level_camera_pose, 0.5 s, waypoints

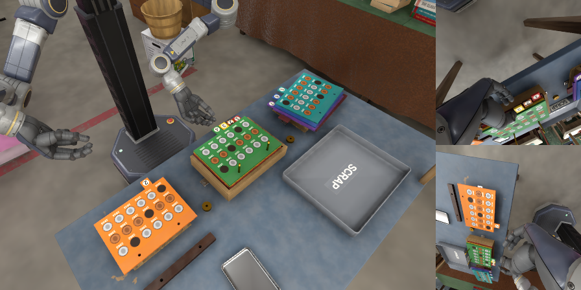R -336 514 414, 96 20 20, -20 98 -4, 19, tips 15 30 124, 24 64 125, 6 64 125, -10 40 66, -22 40 59. L -36 662 645, 79 8 -61, 6 -100 -5, 19, tips 15 -30 124, 24 -64 125, 6 -64 125, -10 -40 66, -22 -39 59. Base. Camera 727, -2 79 62, 100 2 0
R416629354596520520480598496019t500500500i500500500m500500500r500500500l500500500 L491666411579508439506400495019t500500500i500500500m500500500r500500500l500500500 B500500500

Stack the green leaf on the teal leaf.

R416628354596520520480598496019i500501500m500500499 L493666399578510438507400493020t500501500i500499500r500500499
